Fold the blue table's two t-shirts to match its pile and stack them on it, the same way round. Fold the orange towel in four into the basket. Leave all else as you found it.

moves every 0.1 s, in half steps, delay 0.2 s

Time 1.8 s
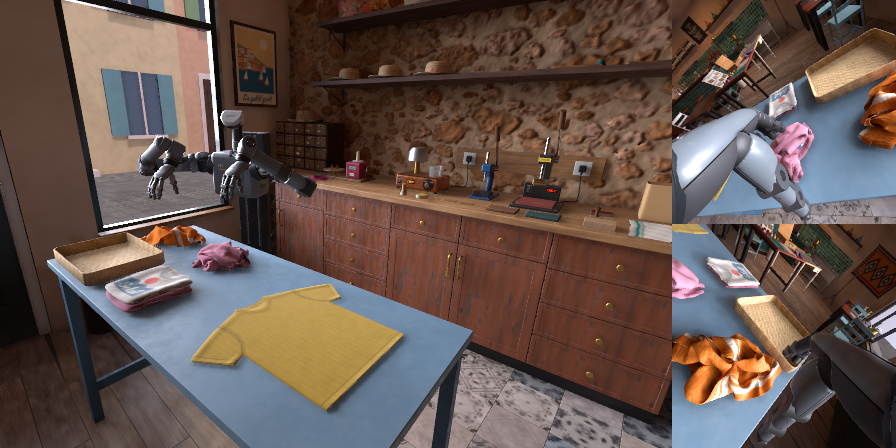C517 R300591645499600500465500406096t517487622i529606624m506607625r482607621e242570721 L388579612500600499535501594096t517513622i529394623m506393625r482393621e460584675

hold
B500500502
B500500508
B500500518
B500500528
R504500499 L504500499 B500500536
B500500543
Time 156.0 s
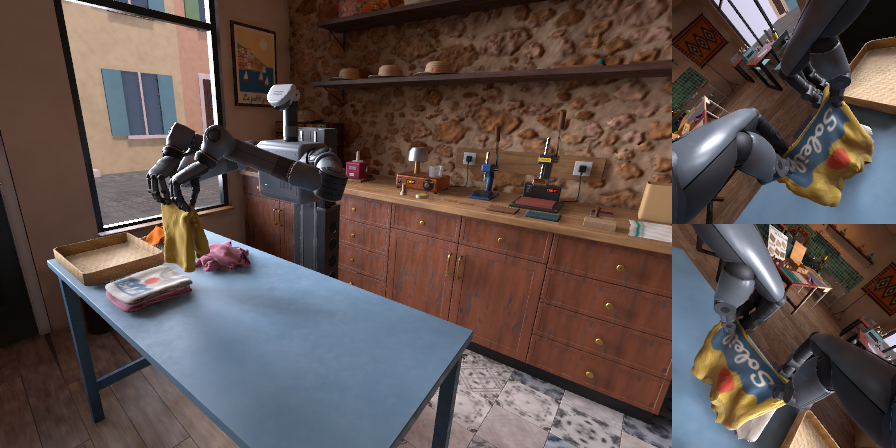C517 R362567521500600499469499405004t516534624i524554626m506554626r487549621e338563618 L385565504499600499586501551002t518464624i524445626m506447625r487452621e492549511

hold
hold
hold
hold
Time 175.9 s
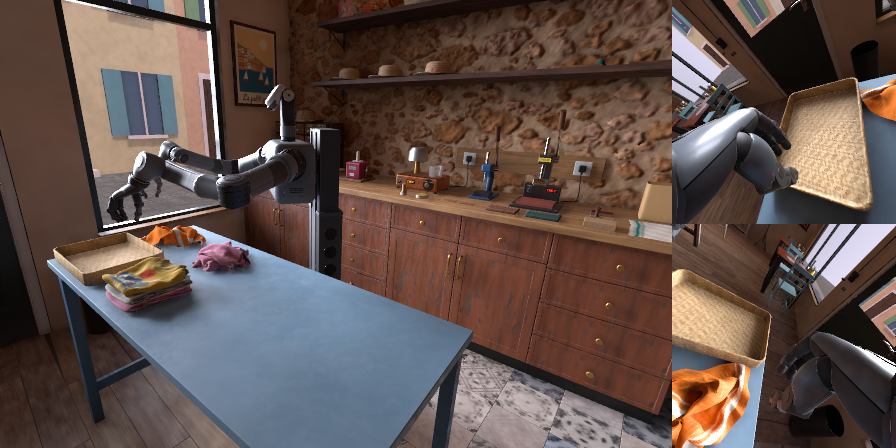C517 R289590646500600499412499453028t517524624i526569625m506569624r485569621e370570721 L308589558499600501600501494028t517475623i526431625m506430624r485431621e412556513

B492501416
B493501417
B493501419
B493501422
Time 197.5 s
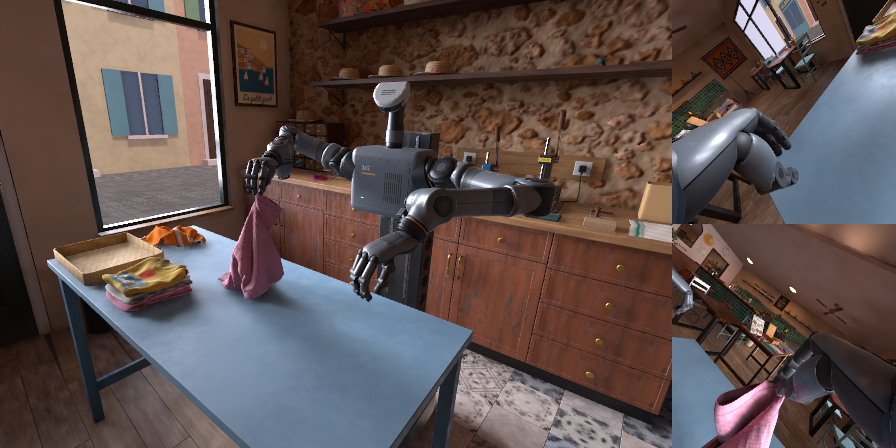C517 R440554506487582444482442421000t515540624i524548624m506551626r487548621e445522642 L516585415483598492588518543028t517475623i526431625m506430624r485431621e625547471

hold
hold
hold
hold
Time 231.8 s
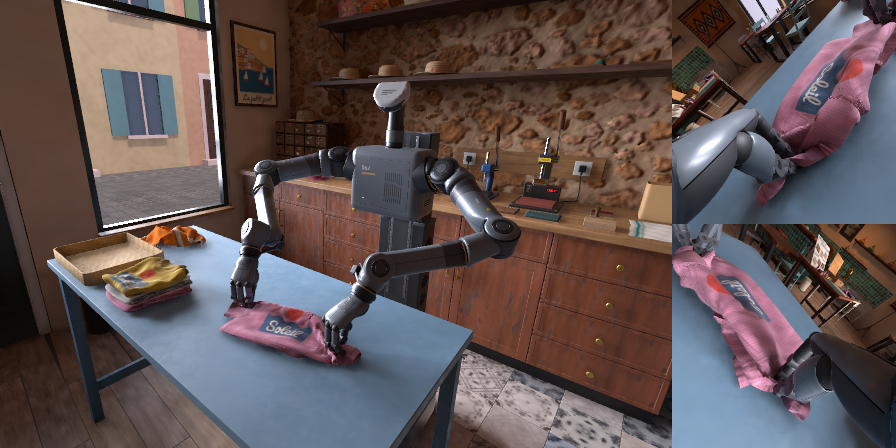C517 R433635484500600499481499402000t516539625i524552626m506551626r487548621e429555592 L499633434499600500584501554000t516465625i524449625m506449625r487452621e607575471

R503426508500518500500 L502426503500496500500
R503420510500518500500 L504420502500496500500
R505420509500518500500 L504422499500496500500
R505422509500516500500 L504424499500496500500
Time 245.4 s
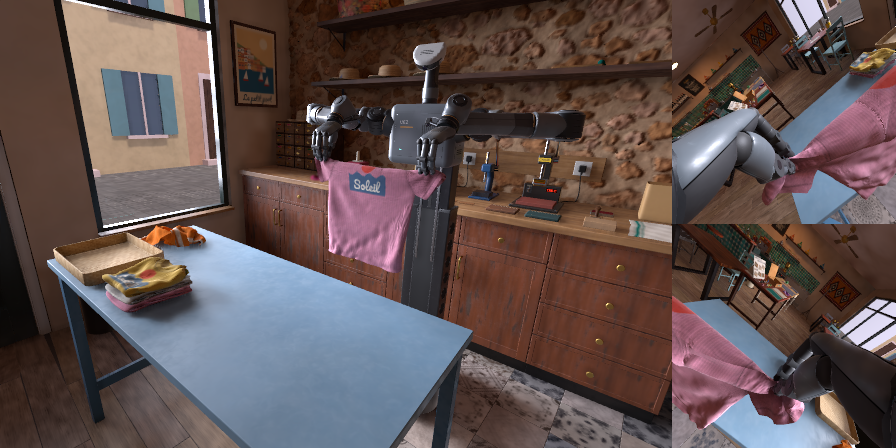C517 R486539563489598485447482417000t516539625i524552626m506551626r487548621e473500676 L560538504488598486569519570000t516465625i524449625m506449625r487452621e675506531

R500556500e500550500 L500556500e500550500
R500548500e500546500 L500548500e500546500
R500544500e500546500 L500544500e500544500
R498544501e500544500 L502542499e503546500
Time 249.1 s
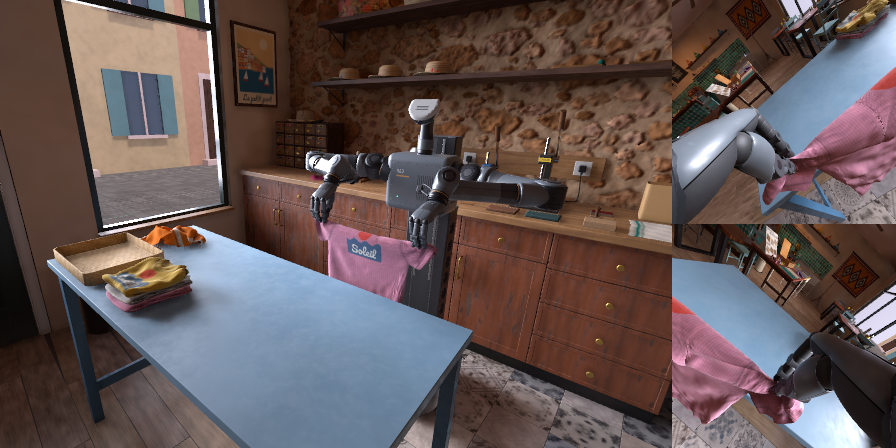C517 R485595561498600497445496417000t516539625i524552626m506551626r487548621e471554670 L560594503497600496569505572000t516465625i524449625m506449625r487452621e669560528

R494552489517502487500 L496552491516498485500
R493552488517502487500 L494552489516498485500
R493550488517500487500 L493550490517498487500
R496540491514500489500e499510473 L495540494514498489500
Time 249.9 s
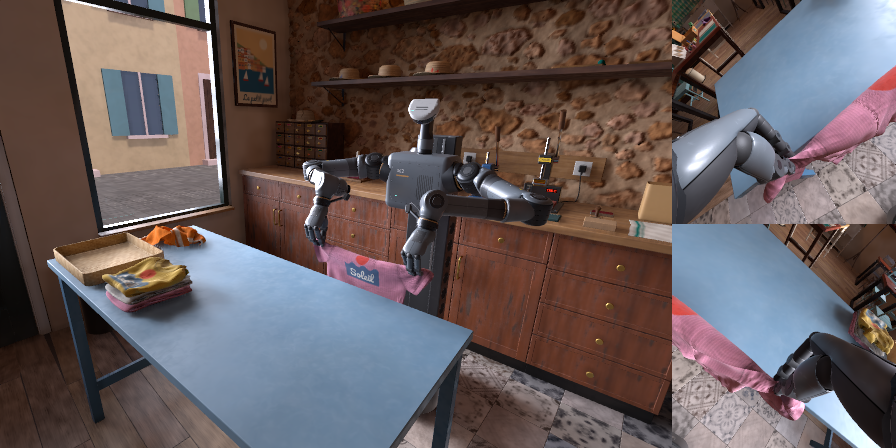C517 R484615557516597520445525420000t516540625i524553626m506551626r487548621e470562657 L558614500516597519565475572000t516465625i524449625m506449625r487452621e657569523

hold
hold
hold
hold
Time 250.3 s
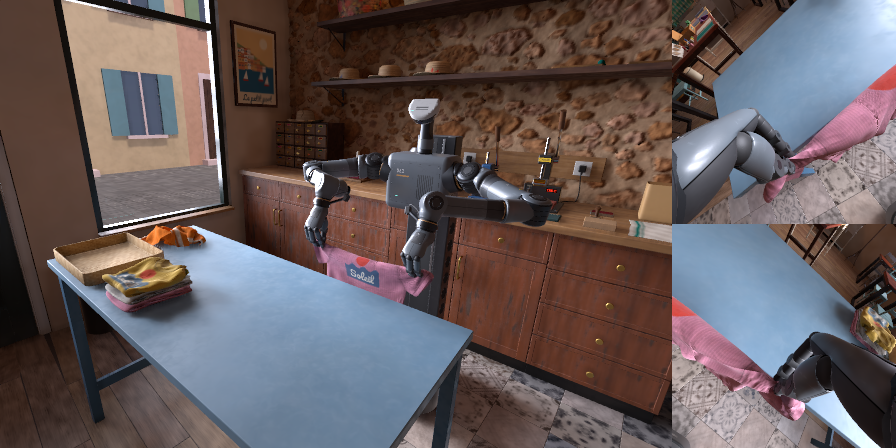C517 R484615558515597519445525420000t516540625i524553626m506551626r487548621e470562657 L558614500515597519565476572000t516465625i524449625m506449625r487452621e657569523

hold
hold
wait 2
B502500500
B508500500
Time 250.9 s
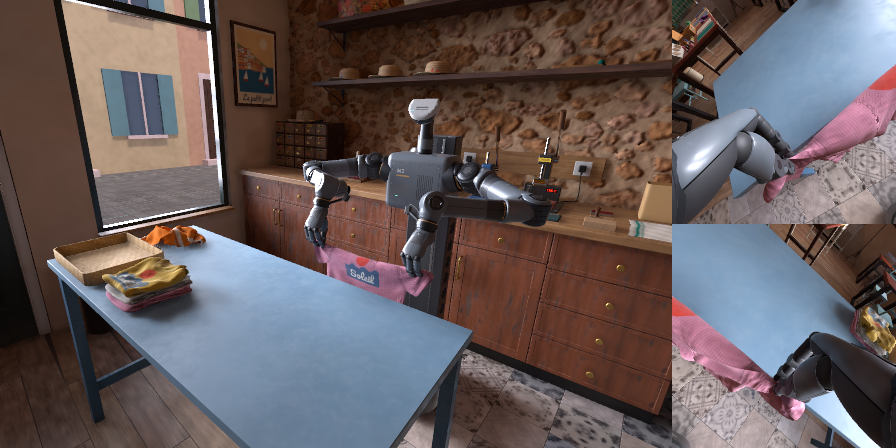C517 R484615558515597519445525420000t516540625i524553626m506551626r487548621e470562658 L558614500515597519565476572000t516465625i524449625m506449625r487452621e657569523

B518500500
B530500500
R496506495502500499500 B540500499
B548500499
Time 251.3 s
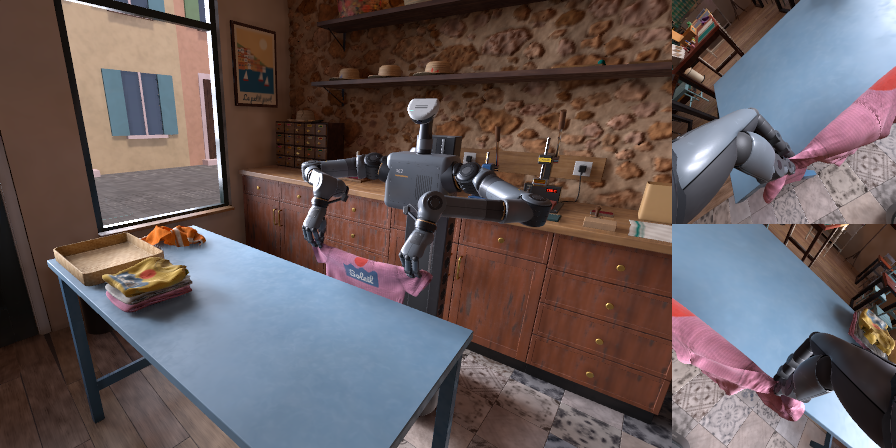C517 R479614550515597519445524420000t516540625i524553626m506551626r487548621e466562652 L552613493515597519565476572000t516465625i524449625m506449625r487452621e653569517

B555500499
B560500500
B564500499
B566500499
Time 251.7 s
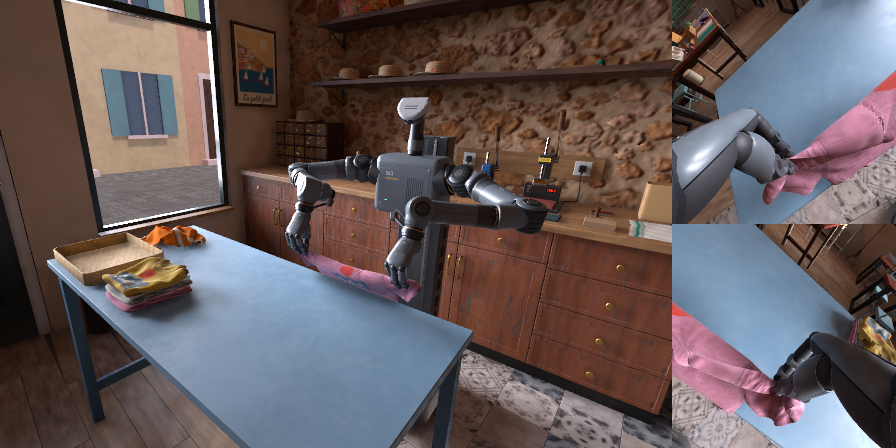C517 R463615531516597519445525420000t516540625i524553626m506551626r487548621e451562633 L537613473515597519565476572000t516465625i524449625m506449625r487452621e638569499

B566500499
B563500500
B559500500
B553500500
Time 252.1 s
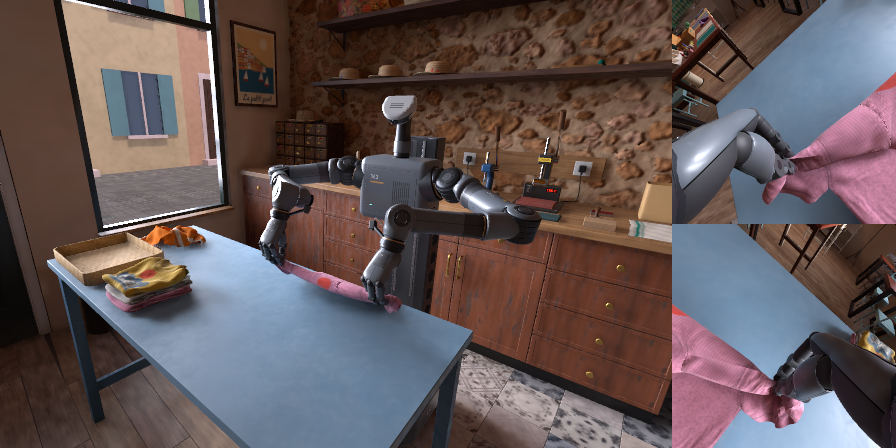C517 R447615510516597520445525421000t516540625i524553626m506551626r487548621e434562611 L521614452516597519566476571000t516465625i524449625m506449625r487452621e620569476

B546500499
B537500499
R501496504 B527500500
B517500500
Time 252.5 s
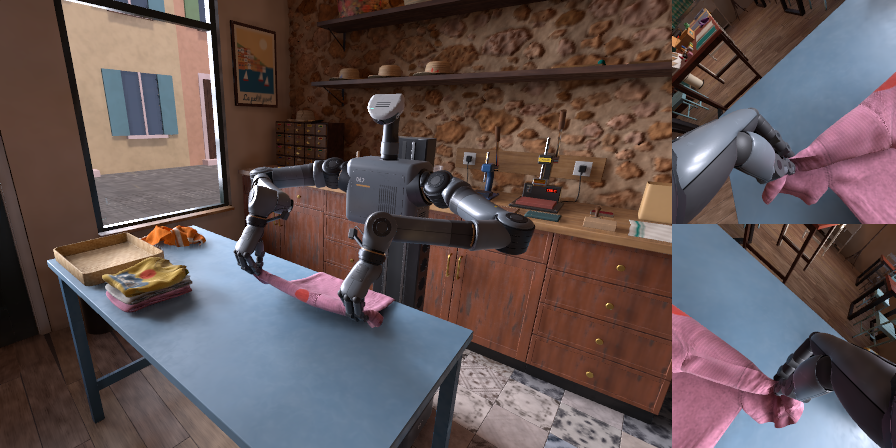C517 R434615494516597520445525421000t516540625i524553626m506551626r487548621e421562594 L508614436516597519566475571000t516465625i524449625m506449625r487452621e608569459

hold
hold
B500500500
hold
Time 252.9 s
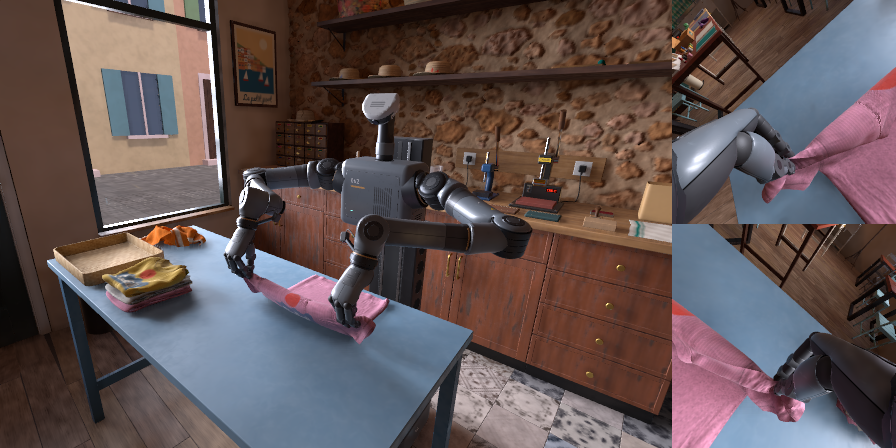C517 R432615491516597520445525421000t516540625i524553626m506551626r487548621e419562591 L506614433515597519566476571000t516465625i524449625m506449625r487452621e605569456

hold
hold
hold
hold
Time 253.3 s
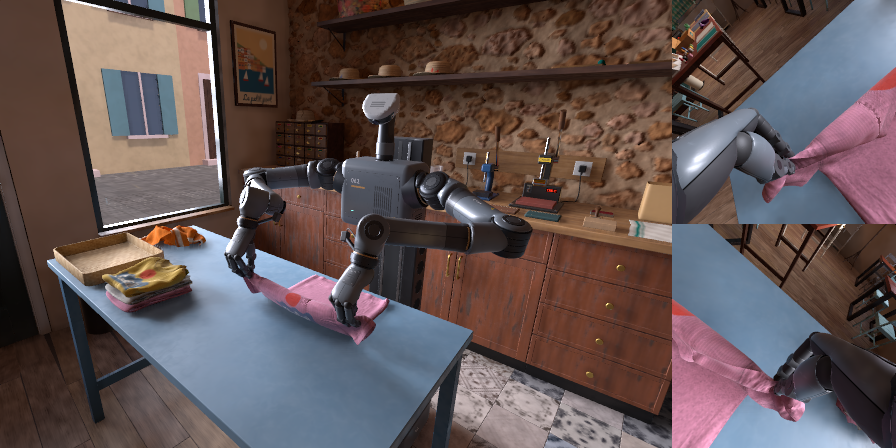C517 R432615491516597520445525421000t516540625i524553626m506551626r487548621e418562591 L505614433516597519566476571000t516465625i524449625m506449625r487452621e605569456

hold
R494502492505500496500 L494502492505500496500
R488504484508500494500 L488504484508500494500
R480508475513500490500 L482508476513500490500
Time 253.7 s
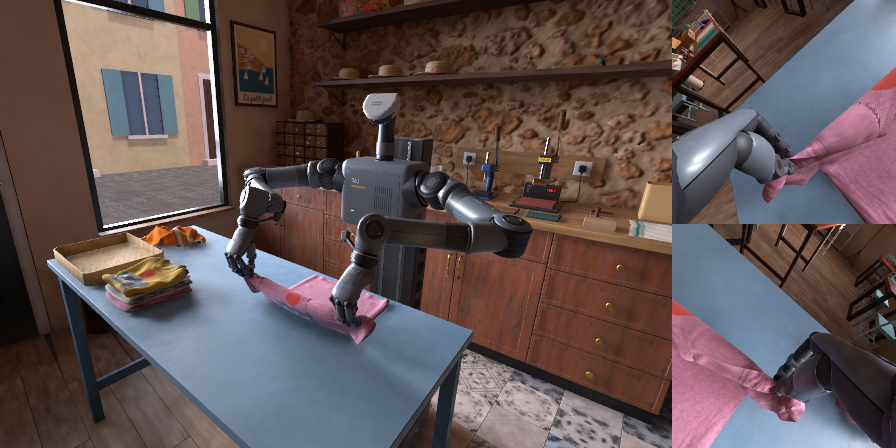C517 R431615490517596522445528421000t516540625i524553626m506551626r487548621e418562590 L505614432517596521565473571000t516465625i524449625m506449625r487452621e604569455

R477512470517500487500 L478512472516500485500
R475512468517498487500 L477514470516500485500
R475514468517498487500 L477514470517500487500
R478514472517500487500 L478516472517500487500
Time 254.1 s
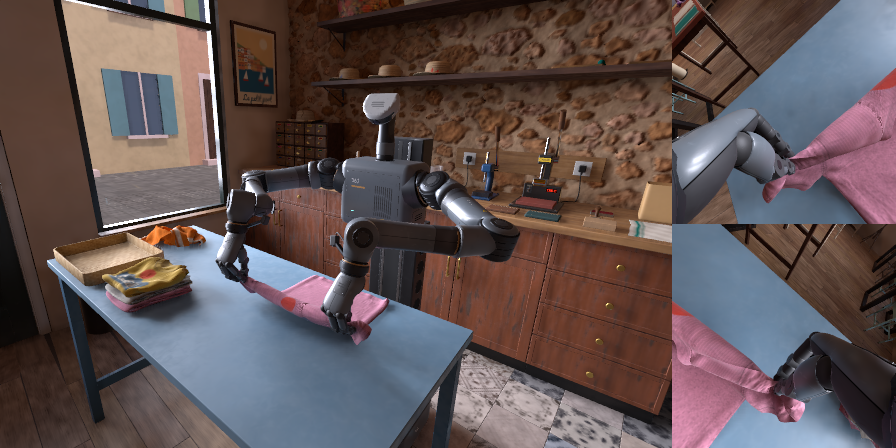C517 R427617485525591532448540425000t516540625i524553626m506551626r487548621e419564580 L501616427525592531562460567000t516465625i524449625m506449625r487452621e592571452

R481516472517500487500 L479516473517498487500
R479518473517500487500 L479518476516498485500
R479520473517500487500 L478518474516500485500
R480520475517500487500 L480520475517500487500
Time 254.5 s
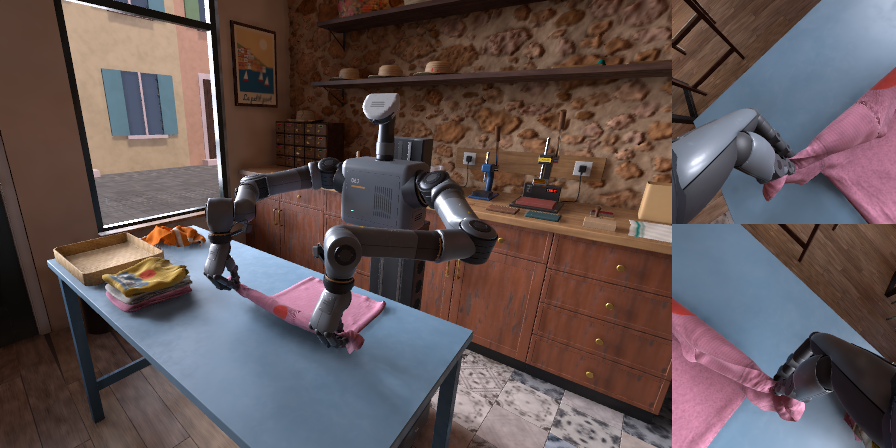C517 R422620479535583544453556431000t516540625i524553626m506551626r487548621e422565566 L496619421535583543556445561000t516465625i524449625m506449625r487452621e578571451

R483522475517500487500 L480522475516500488500
R483524475517500487500 L482524476515500486500
R483526478516500488500 L483524478515500486500
R487522483513500490500 L487522483514500489500
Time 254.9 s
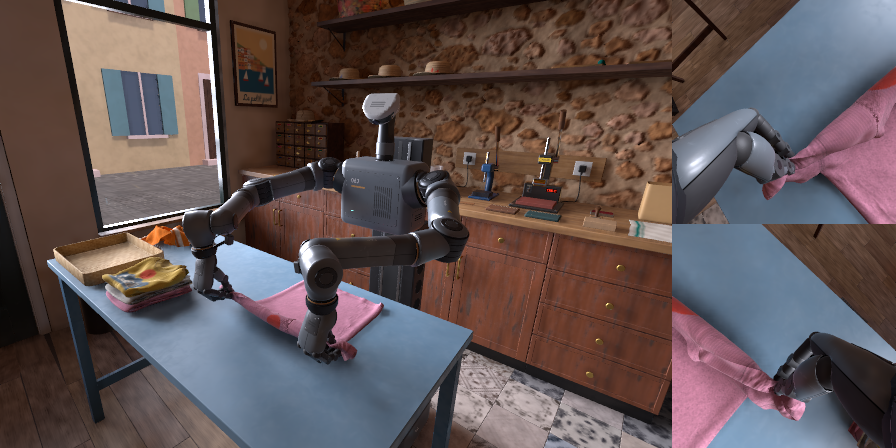C517 R419625474543572555461570440000t516540625i524553626m506551626r487548621e430566550 L492624416543573553550431553000t516465625i524449625m506449625r487452621e560570453

R490516490511500494500 L491514489509500493500
R495508496 L498506494504500495500
hold
hold
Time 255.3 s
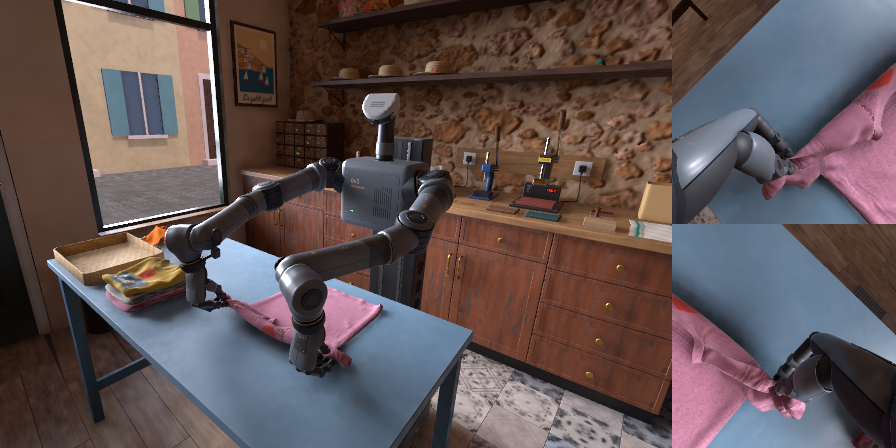C517 R417628471547565560465576446000t516540625i524553626m506551626r487548621e441565536 L490627414548565559545424547000t516465625i524449625m506449625r487452621e543567459

L500500500
hold
hold
hold
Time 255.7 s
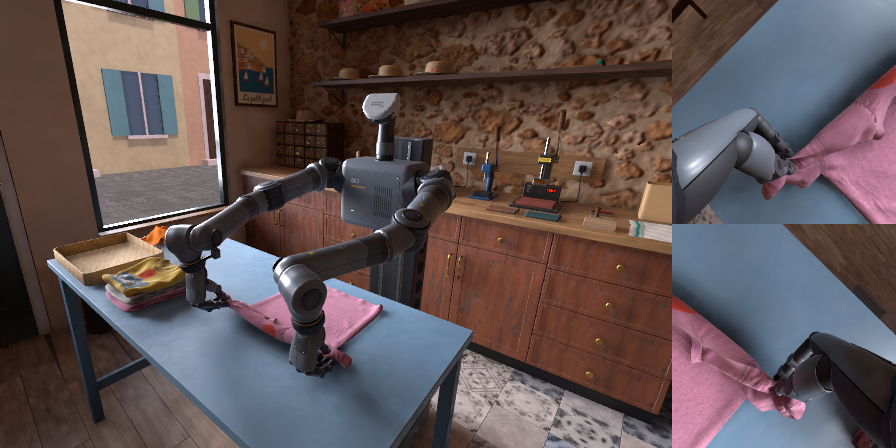C517 R417628471547565560464576445000t516540625i524553626m506551626r487548621e441565537 L490627414548565559545424547000t516465625i524449625m506449625r487452621e543567459

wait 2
R499500498495500504500t505534483i498480491m500489493r500502500 L499500498495500504500t505465483i498520490m500510494r500498500
R496500498491500507500t503515493i500494497m500501498r499508500 L499502498489500509500t503482493i500504498m500498498r499492500
R496500498484500512500t501491499i501511500m500513499r498518501 L500502497484500512500t501504498i501488500m500490498r498482501
R498500497481500515500t501482500i501516500m500516499r498519500 L499500496482500516500t501513499i502483500m500485499r498481500
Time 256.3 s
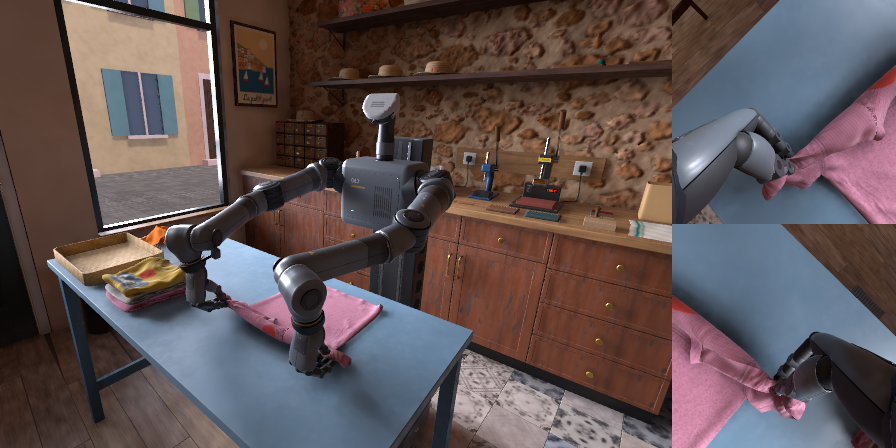C517 R416629471545568558462573443000t516541624i524554626m506552626r487550621e437566540 L490627413546569556547428550000t516464624i524448625m506448625r487450621e548569456

R496500498479500516500t501480500i502518500m500517499 L499500496481500518500t501516500i502482500m500485500
R496500498478500517500t500488500i501510499m500509500r499507499e464500555 L499504496479500519500t500511501i501489499m500489501r499493499
R498502497477500516500t500496500i500503499m500503500 L498504497479500519500t500503500i500497499m500495500
R498502497477502516500t499500500i500499499 L498502497479500516500m500499500e554506494
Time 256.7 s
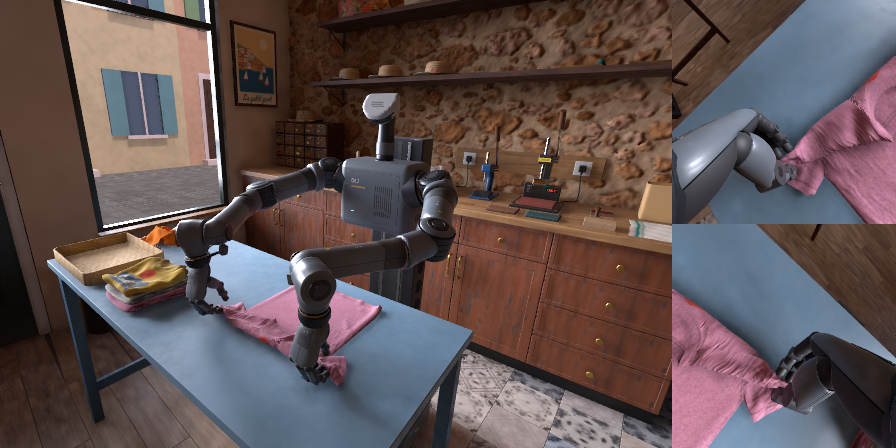C517 R415629470535581546454558432031t517523624i526571625m506570625r485569621e429567552 L489628412536582544556443560030t517477623i526430625m506431624r485431621e563573453

R496502498479502516500t500501500i500499500 L499504496479498516500t500499500
R496502498479500516500 L498504497481498518500
R498502497483500513500 L499504498484500515500
R498502497487500510500 L499502498487500510500
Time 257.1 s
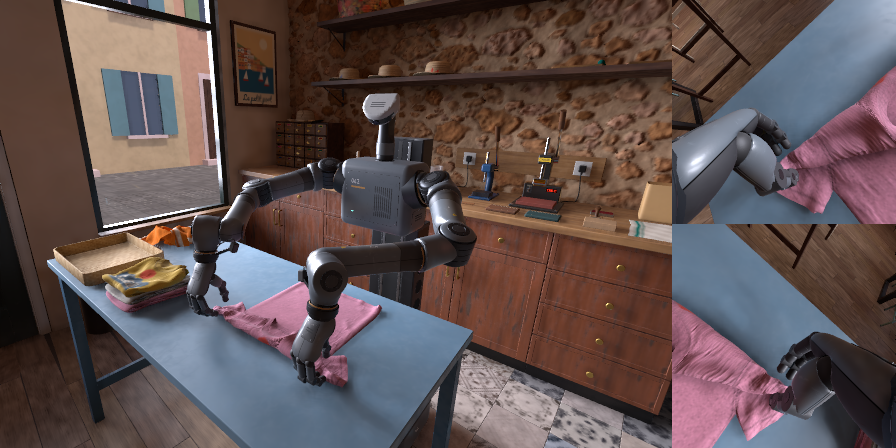C517 R414630469525592532448540424031t517523624i526570625m506570625r485570621e424569562 L488629411525592531562461568030t517477623i526430624m506430624r485430621e574575452

R490502490491500507500 L493500491491500507500
R484502482491500507500 L487500480491500507500
R478500474487500510500 L480500470487500510500
R475498471484500512500 L477498470485500514500
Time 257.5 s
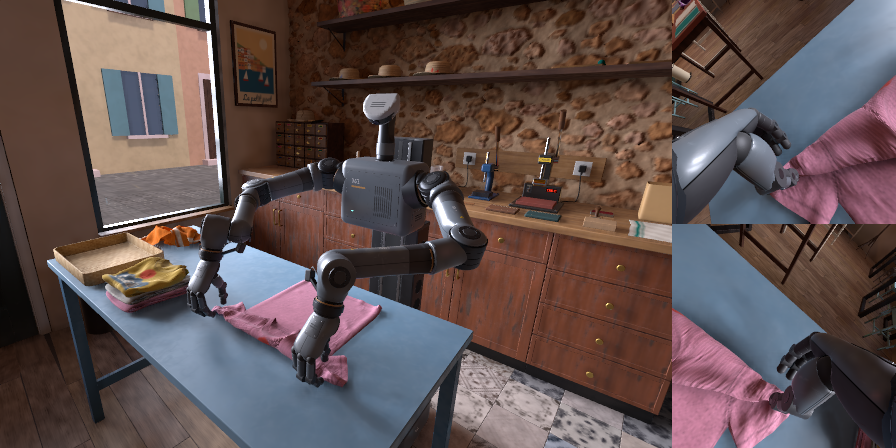C517 R412630466518596523446530421030t517523624i526570625m506570625r485570621e424570565 L486630408518596522564471571030t517476624i526430624m506430624r485430621e577576452

R480496478481500512500 L480494475484502515500
R485490484481500512500 L488490481481502515500
R490472490483496513500 L493474491483504513500
R496452495484492512500e488482527 L495454496485508514500
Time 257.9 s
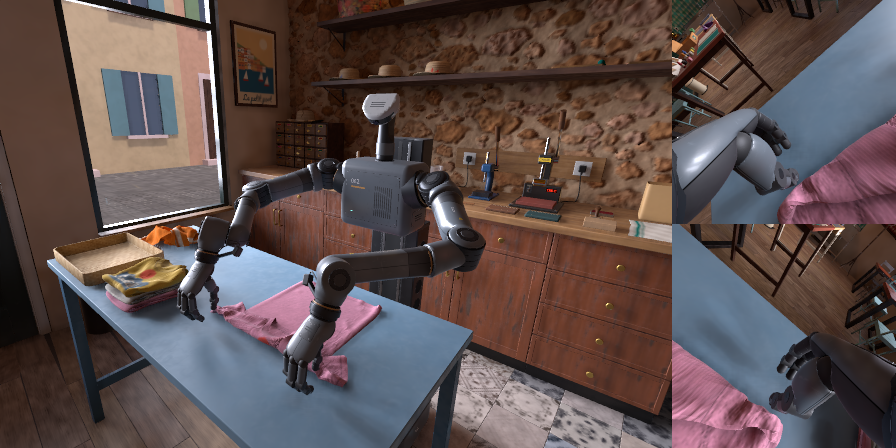C517 R407630460509599511444514418030t517524624i526570625m506570625r485570621e424571566 L482628402509599510567487573030t517476624i526430624m506430624r485430621e577577453

R505442504487488510500 L502442506489512511500
R517442512491486507500 L509444518492514506500
R528452524495488504500 L515452532495512504500
R538460529497488502500 L519460544498512504500e543478500
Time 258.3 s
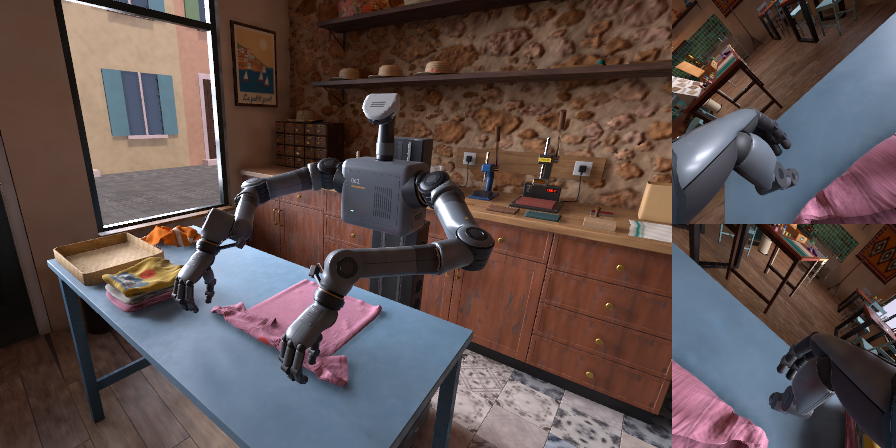C517 R407620460502600502450503414030t517524624i526570625m506570625r485570621e421567572 L481619402501600501573498569030t517476624i526430624m506430624r485430621e584575452

R546468533498490501500 L523468553500512503500
R547474534497490500500 L524476554500510500500
R539482531 L520484545500506500500
R527490522500496500500 L515490532500504500500
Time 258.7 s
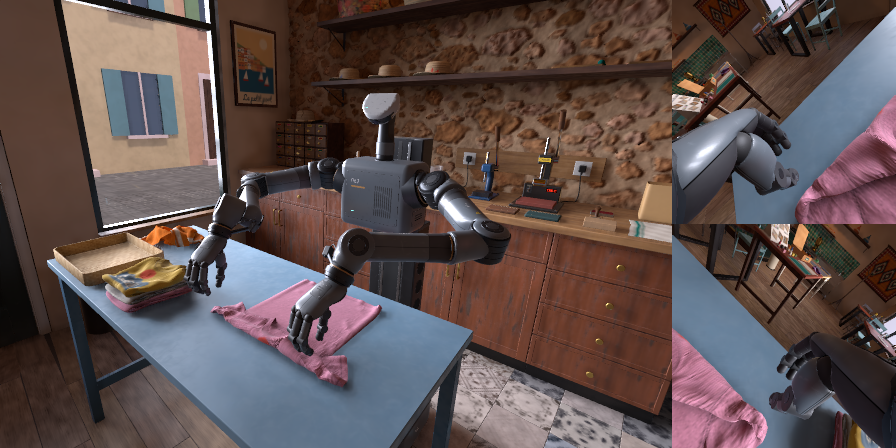C517 R417611467500600499458499409030t517524624i526570625m506570625r485570621e419564581 L486610413499600499579501561030t517476624i526430624m506430624r485430621e594571453

R515496509 L507496515
R504500502 L502498503
hold
hold
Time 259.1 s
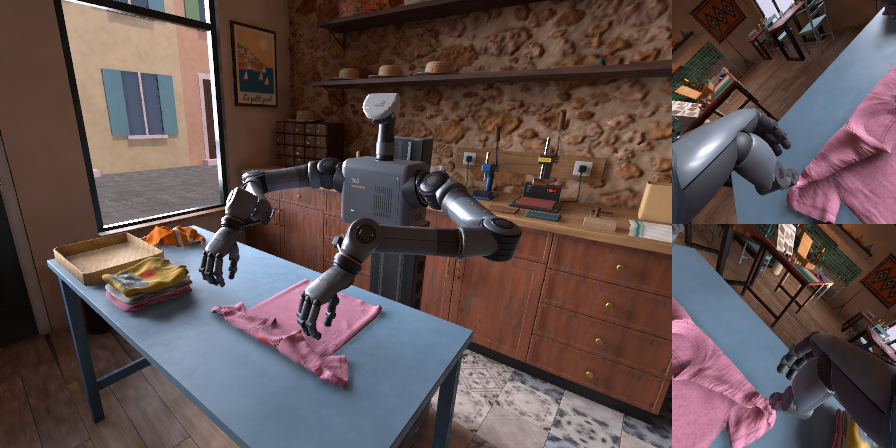C517 R421610470499600499459499409030t517524624i526570625m506570625r485570621e419563584 L488609418499600499580502560030t517476624i526430624m506430624r485430621e597570453

R516502501498498501500 L495502516498502501500
R534504499497496502500 L492506532497504502500
R553510500495494504500 L488510550494506505500
R566516497493494508500e502512496 L485514562492506506500
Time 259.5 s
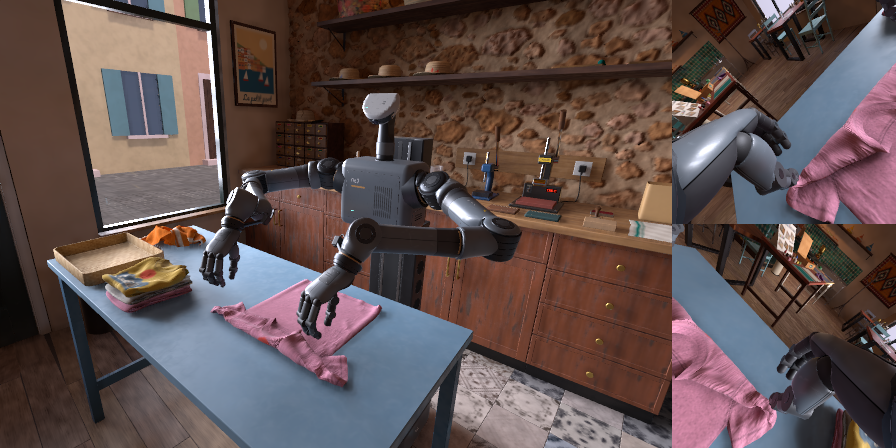C517 R423610470499600498460498408030t517524624i526570625m506570625r485570621e419564584 L488609420498600498581502559030t517476624i526430624m506430624r485430621e598571454

R572522495492492509500e504520492 L483522566491508507500
R571526493489492509500 L481526563489508509500
R565534493489490509500 L478532560489510509500
R559540487489490511500 L476540554486512508500
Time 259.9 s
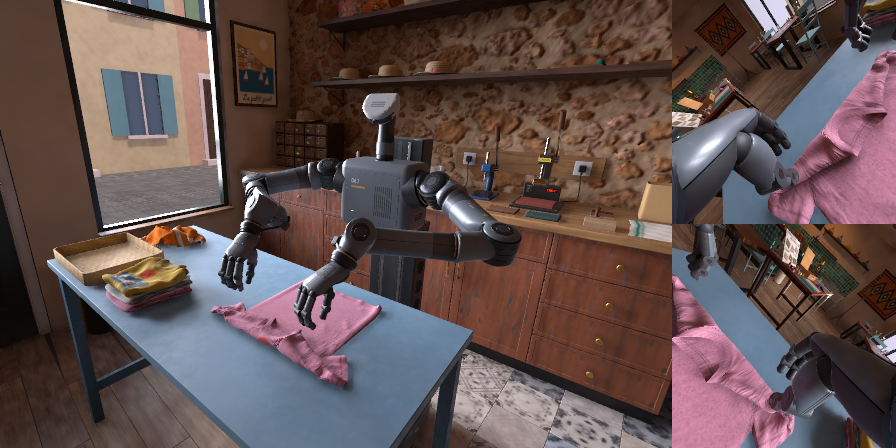C517 R437614469494599492466491407030t517524624i526570625m506570625r485570621e420569582 L484613433493599491583510554030t517476624i526430624m506430624r485430621e599577456

R546548484485490514500 L475546540483510511500
R535550483483492513500 L476548528483508513500
R520542487486494511500 L482542516486504511500
R510532490489496509500 L491530507491502507500
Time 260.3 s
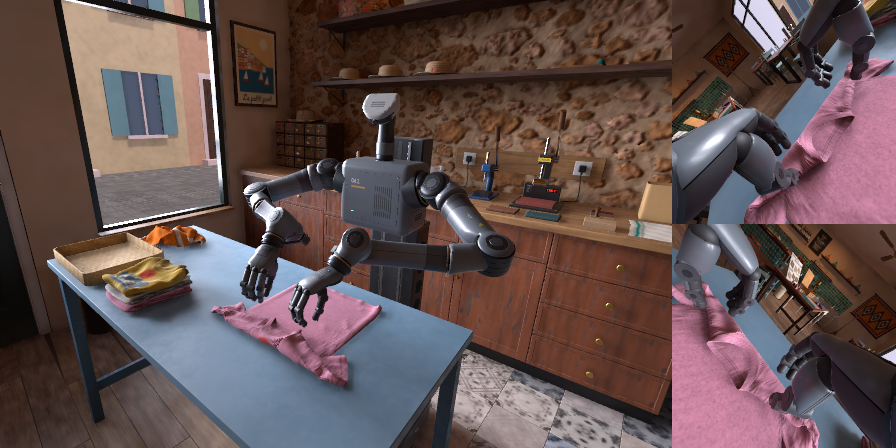C517 R449623466485597481474478406030t517524624i526570625m506570625r485570621e423580580 L478622443485597481586522546030t517476624i526430624m506430624r485430621e598587459

R504518495 L496516501494502505500
R502506499498500501500 L499506498
hold
hold
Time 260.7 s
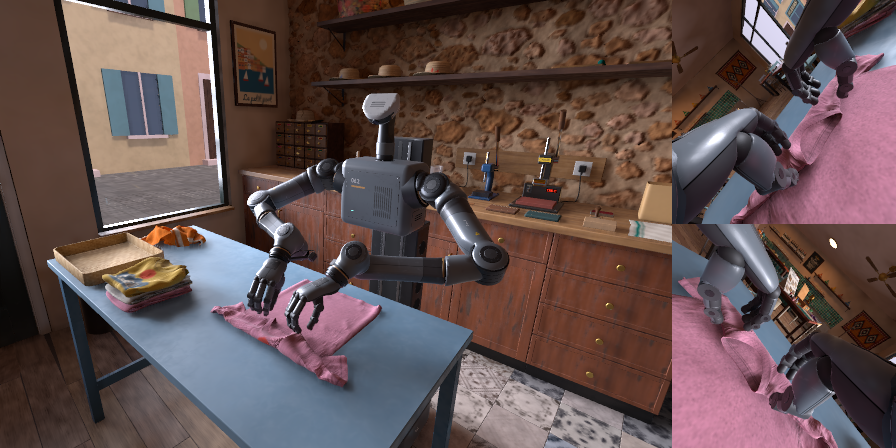C517 R451628464481595475478471407030t517524624i526570625m506570625r485570621e425584580 L476627444480595475585530543030t517476624i526430624m506430624r485430621e598591462

hold
hold
R498498501
R497498500
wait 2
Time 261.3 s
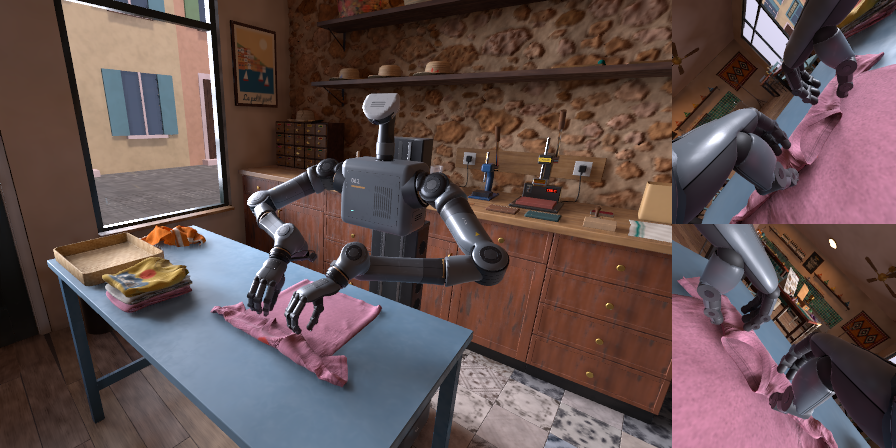C517 R451628464481595475478471407030t517524624i526570625m506570625r485570621e425584580 L476627444480595475585530543030t517476624i526430624m506430624r485430621e598591462

hold
R500510497 L499510498
R499520496 L496518498e496502501
R499526496 L495524496
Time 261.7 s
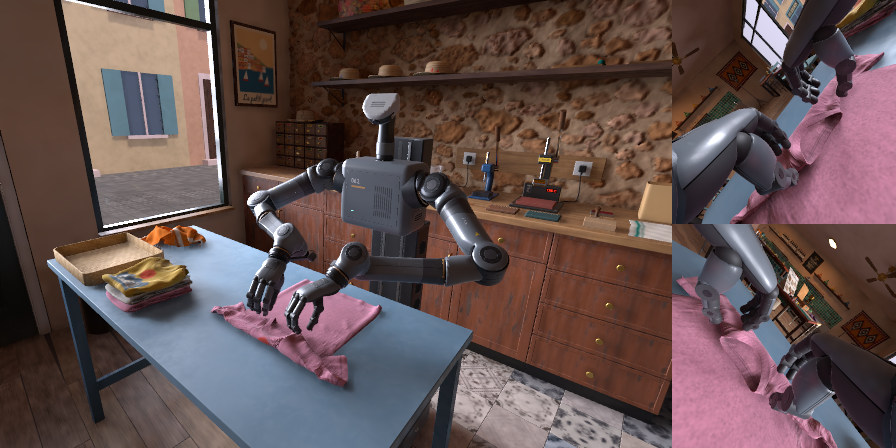C517 R451630463481595475477471407030t517524624i526570625m506570625r485570621e425584580 L476629444480595475585530543030t517476624i526430624m506430624r485430621e598591462

R499524496 L495522496
R500514497 L497514500
hold
hold
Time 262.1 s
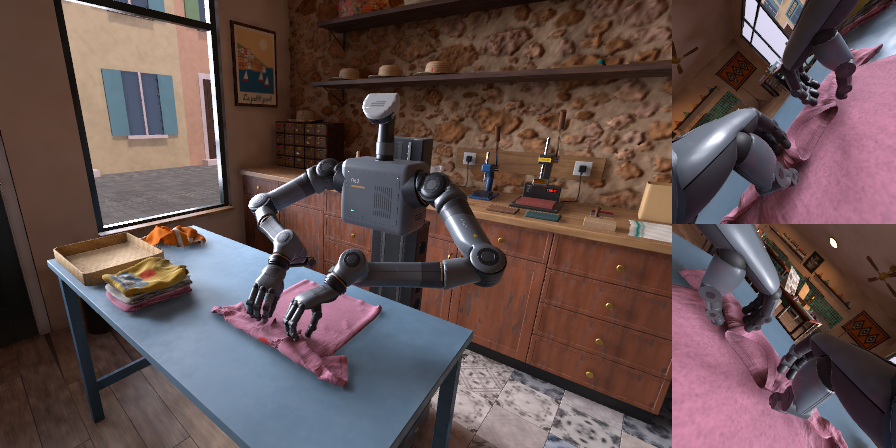C517 R450634462481595475478471407030t517524624i526570625m506570625r485570621e427587579 L475632443480595475585530543030t517476624i526430624m506430624r485430621e597592463

R500500500t500503500i500497500m500497500r500498500 L499500498t500497500i500502500m500502500r500502500
R499502498t500505500i500495500m500495500r500496500 Lt500495500i500504500m500504500r500504500
Ri499495500m500495500r500496500e496494495 L499500498m500504500r500504500
R500502497t500504500i499495500m500495500r500496500 L497500500t500496500i500504500m500505500r500504500
Rt500504500i499495500m500495500r500496500 L497500500t500496500i500504500m500505500r500504500
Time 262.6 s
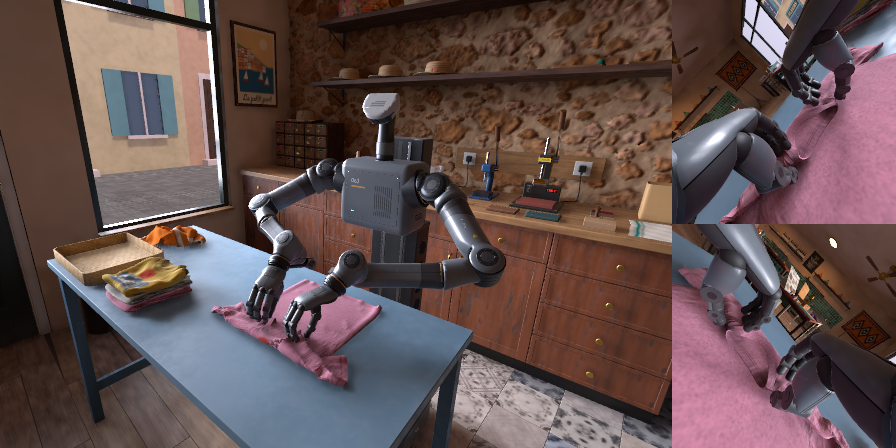C517 R450634462481595475477471407021t517528624i525565625m506565625r486567621e426586579 L475633443480595475585530543022t517472624i525433624m506434624r486433621e596593462

R500500497t500504500i499494500m500495500r500496500 L499502498t500496500i500504500m500505500r500504500
R499500498t500504500i499494500m500495500r500496500 L499502498t500496500i500504500m500505500r500504500
R499500498t500504500i499494500m500495500r500496500 L497502500t500496500i500504500m500505500r500504500
R498500497t500504500i499494500m500494500r500496500 Lt500496500i500504500m500505500r500504500
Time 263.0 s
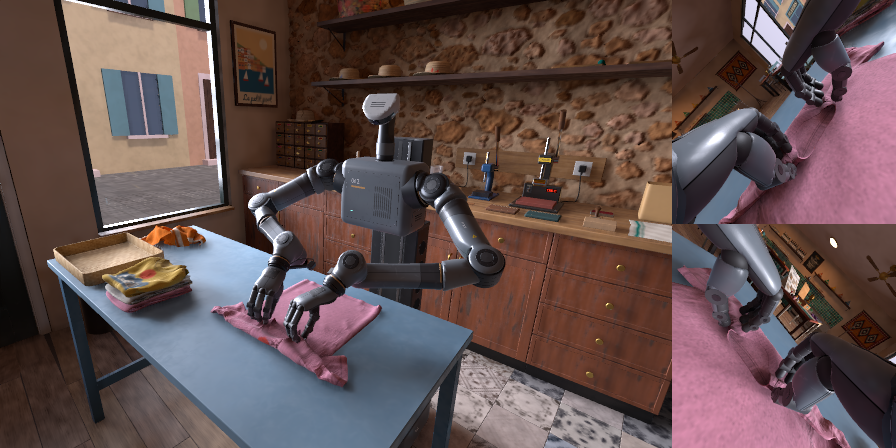C517 R450634462481595475478471407010t517533624i525558625m506559625r486562621e426586578 L474633443480595475585530543012t517467624i525438624m506440624r486438621e596593462

Rt500505500i499494500m500494500r500496500 L499502498t500496500i500504500m500505500r500504500
R499502498t500505500i499493500m500494500r500496500 L499502498t500496500i500504500m500505500r500504500
R500502497t500505500i499493499m500494500r500495500 L499500498t500496500i500505500m500505500r500504500
Rt500505500m500494500r500495500 L499500498t500495500i500505500m500505500r500505500
